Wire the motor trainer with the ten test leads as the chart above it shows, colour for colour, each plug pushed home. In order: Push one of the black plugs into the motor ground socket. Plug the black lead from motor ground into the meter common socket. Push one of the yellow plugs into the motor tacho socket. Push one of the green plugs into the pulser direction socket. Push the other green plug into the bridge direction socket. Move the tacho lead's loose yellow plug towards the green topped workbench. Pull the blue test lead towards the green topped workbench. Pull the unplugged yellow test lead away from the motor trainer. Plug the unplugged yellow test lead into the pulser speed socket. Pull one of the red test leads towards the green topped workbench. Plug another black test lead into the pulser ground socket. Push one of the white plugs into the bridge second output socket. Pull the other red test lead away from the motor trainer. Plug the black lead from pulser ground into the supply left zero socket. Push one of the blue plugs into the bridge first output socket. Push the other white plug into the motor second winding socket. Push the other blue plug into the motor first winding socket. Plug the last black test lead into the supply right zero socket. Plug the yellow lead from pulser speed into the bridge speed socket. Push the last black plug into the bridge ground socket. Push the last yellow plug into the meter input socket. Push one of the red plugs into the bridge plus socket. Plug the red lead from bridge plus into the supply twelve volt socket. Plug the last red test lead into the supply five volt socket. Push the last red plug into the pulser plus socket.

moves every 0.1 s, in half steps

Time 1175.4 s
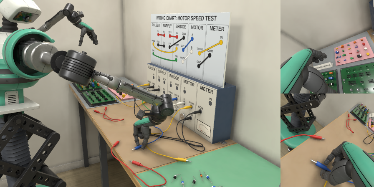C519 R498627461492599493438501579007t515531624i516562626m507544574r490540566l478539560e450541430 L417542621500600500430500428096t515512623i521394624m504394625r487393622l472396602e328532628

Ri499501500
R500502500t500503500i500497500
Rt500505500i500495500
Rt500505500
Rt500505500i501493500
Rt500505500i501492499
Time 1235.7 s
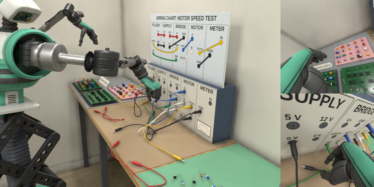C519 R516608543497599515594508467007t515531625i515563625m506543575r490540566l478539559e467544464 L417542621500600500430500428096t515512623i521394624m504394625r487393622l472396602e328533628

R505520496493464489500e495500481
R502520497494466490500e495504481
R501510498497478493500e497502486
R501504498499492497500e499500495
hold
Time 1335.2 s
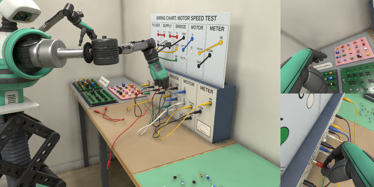C519 R528587535514589544539535415000t516537624i517558625m507545563r489543556l478542551e467533464 L417542620500600500430500428096t515512623i521394624m504394625r487393622l472396602e328533628

R502502501
R503502502t502506498i500493498
R505502503t503504499i500495499
R505502503t502503499i500496499m500499502r500500501l500500501
R507502504t502502499i500497499m499499503r500499503l501499502
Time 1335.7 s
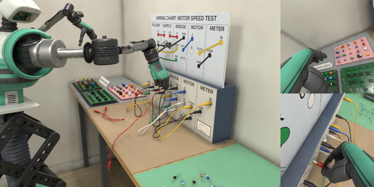C519 R529588535514589544539535415000t515537624i516559625m507545563r489543556l478542551e467533465 L417542620500600500430500428096t515512623i521394624m504394625r487393622l472396602e328533628

R509502505m499499504l501499503
Rt501502500i500498500m500500504r500499503l501499503
Rt501502500m500500503r500499503
Rt501502500m500500503l500499502
Rr500499502
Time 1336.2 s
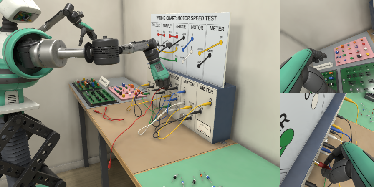C519 R530588536514589544539535415001t515535624i516560626m506544569r490541561l478540556e467534466 L417542621500600500430500428096t515512623i521394624m504394625r487393622l472396602e328533628

Rt501504499i501496498m500500502r500500502l500499502
R500498500498502503500t502511497i502489496m500499500r500500501l501500500
R500494500496504507500t502512496i502488496m500500497r500501498l501501498
R503492499495504509500t502512496i502488496
R503490499496504507500m500500497r500500497l501501498
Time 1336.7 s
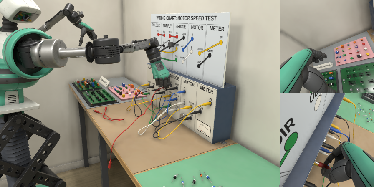C519 R530587536512590541536535413000t516537624i516558625m506544568r490541561l479540555e468533468 L417542621500600500430500428096t515512623i521394624m504394625r487393622l472396602e328533628

R504490500499502506500t502512496m500500497r500501497l500501498
R506492501499502506500t502513496i502486495m500500497
R510496503t503516494i503484493m500500497r500501497l500500498
R511498504t503519493i503481492m500501498l500501498
R511498504t504521492i504478491r500501498
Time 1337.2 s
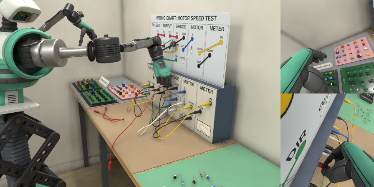C519 R531586536508591540533535412000t515537624i516558625m507544564r490542557l478541552e468533471 L417542620500600500430500428096t515512623i521394624m504394625r487393622l472396602e328533628

R510498503t504524490i504476490m500501499
R505500503t505526488i505474487
R501502503
Rt506525489i504473487
hold
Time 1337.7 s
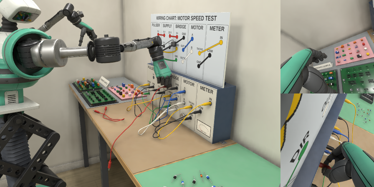C519 R531586536509591540533535412000t515538624i517558625m507545563r490543556l478542551e468533472 L417542620500600500430500428096t515512623i521394624m504394625r487393622l472396602e328533628

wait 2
R502502501t503513495i502486495
R500502500501498498500t499500500i500499500
R494502499501494498500t500499500i500501500
R487502495501488498500t500499500i500501500
R482500491501486498500t500499500i500501500
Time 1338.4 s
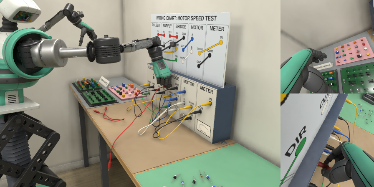C519 R531586536508591540536535413002t515536624i516560626m507545563r490543556l478542551e468533469 L417542621500600500430500428096t515512623i521394624m504394625r487393622l472396602e328533628

R483498490502486497500
R486498492502488497500i500500499
R490500494501492498500
R493500496t500499500m500500501r500499501l500500501
Rt500498500m500501503r500500503l500500502
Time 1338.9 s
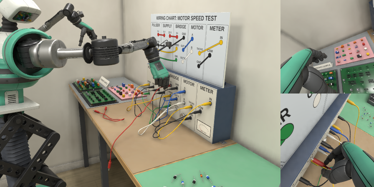C519 R527587534506590542545535418003t515535624i516560625m507545563r490543556l478542551e467533464 L417542621500600500430500428096t515512623i521394624m504394625r487393622l472396602e328533628

Ri499500501m500498507r500500504l501498505
Rm500499504r500499503l500499503
Rt500502500m500499508r500497507l501497506
R499498502t501504500i501494500r500498506
Rl501499504
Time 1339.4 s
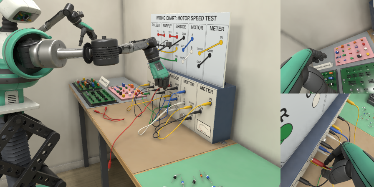C519 R527587534506591542545535418001t515535624i516560626m507544572r490540564l479539558e467533464 L417542621500600500430500428096t515512623i521394624m504394625r487393622l472396602e328533628

Rt501504500i501494500
Rt500504500i500499499
Rt500499500i500497499
Rt501509496i502487495m500500499r500500499l500500499
Rt502519492i504477490m500500497r500500497l500500497
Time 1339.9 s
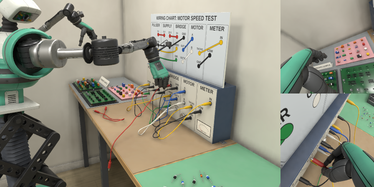C519 R527587534506591542545535418000t515537624i516556626m507544574r490540566l479539560e467533464 L417542621500600500430500428096t515512623i521394624m504394625r487393622l472396602e328533628

Rt503527488i505472486l501500497
Ri505473486m500500497r500500497
R502498501m500500497r500500497l501501497
R505498503m500500497
R509496505m500500497r500500497
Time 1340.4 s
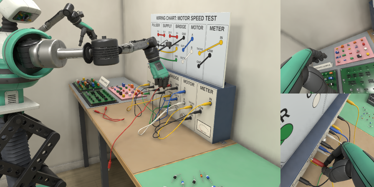C519 R527587534506591542545535418000t515539623i516555625m507544569r490540561l479540555e467533464 L417542620500600500430500428096t515512623i521394624m504394625r487393622l472396602e328533628

R513496510i505472486m500500497r500500497l500500498
R513496513e502492515
R515496514m500500497r500501497l500500498
R517494515501498498500
R515496514
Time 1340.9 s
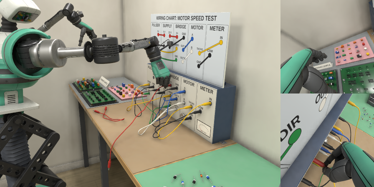C519 R529586535506591542544535418000t513540623i516555626m507544565r490541557l479540552e467532467 L417542620500600500430500428096t515512623i521394624m504394625r487393622l472396602e328533628

R513494513m500501498r499501499l500501499
R512496514
hold
R513496513
hold
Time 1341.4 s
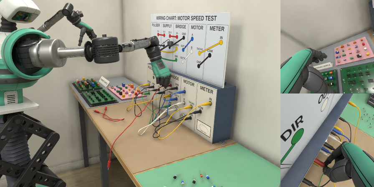C519 R529586535505591541544535417000t512541623i516556626m507545563r490542556l478541551e468532468 L417542620501600500430501428096t515512623i521394624m504394625r487393622l472396602e328533628

hold
hold
R508496507t506522490i506472486r500501500
R499498502t504511496i503484493m500498503r500500503l500500502
R496498500t503496500i501499498m500499508r500498508l500499503
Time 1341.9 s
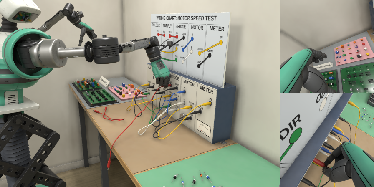C519 R529586535506591542545535418000t514540623i516557626m507544565r490542558l478541552e467533466 L417542620500600500430500428096t515512623i521394624m504394625r487393622l472396602e328533628

R495496497t502490501i500506499m499499509r500499506l500498505
R491492495t501489501i499507499l500499503
R487488490i499506500m500499504r500500502
R486480485t500497501m500500502r500499503l501500502
R483474481t500500501i500500501r500500502
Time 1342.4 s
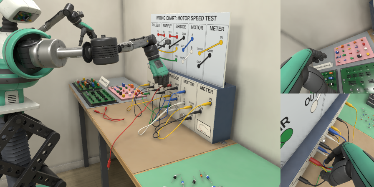C519 R526583533506591542545535418009t515529624i515564625m506543574r490540565l478539557e467532463 L417542621500600500430500428096t515512623i521394624m504394625r487393622l472396602e328533628

R465474481t500501500m500500501r500500502
R441480479498500499500l500500502
R420486471491494499500
R413494458487488499500
R420514438480482498500
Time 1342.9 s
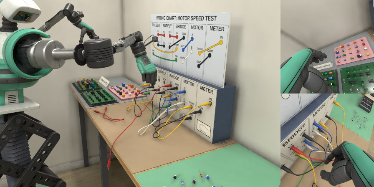C519 R509580525505593537550529419007t515530624i516563626m506543574r490540566l478539559e463533452 L417542621500600500430500428096t515512623i521394624m504394625r487393622l472396602e328533628

R431532421476478497500
R437544411474476496500
R440546409477478496500
R443550412475478495500
R447554417476478493500
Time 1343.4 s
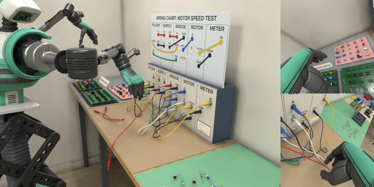C519 R494591502505598517567509426007t515530624i516563626m506543574r490540566l478539559e453538433 L417542620500600500430500428096t515512623i521394624m504394625r487393622l472396602e328533628

R454560428479480492500
R464562439484484492500e457514456
R473556451490490497500e464512467 Le502504501
R479548462e469510474 Le500502500
R489526479
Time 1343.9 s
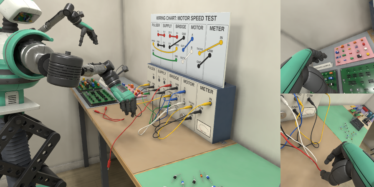C519 R486605489508599508574500433007t515530624i516563626m506543574r490540566l478539559e442541422 L418542621500600500430500428096t515512623i521394624m504394625r487393622l472396602e328533628

R495510492500500500500
R499502497
R500500500
R498502499t500498500i499502500
R489514487499502502500
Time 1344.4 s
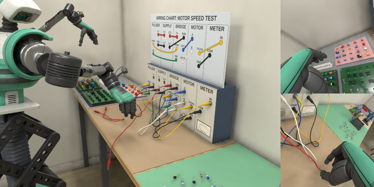C519 R486606488508599508574499433009t515530624i515564626m506543574r490540566l478539559e441541421 L417542621500600500430500428096t515512623i521394624m504394625r487393622l472396602e328533628

R481530470498502503500
R475544457498502503500
R471550455498502503500
R478556466
R488558481
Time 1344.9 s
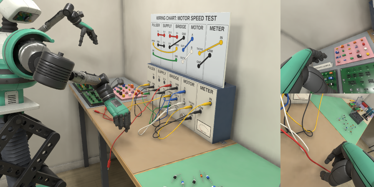C519 R480619478505600506573500431010t515529624i515564626m506543575r490540566l478539559e436540417 L417542620500600500430500428096t515512623i521394624m504394625r487393622l472396602e328533628

R495550492
R497538498
R498520499
R500508500
hold
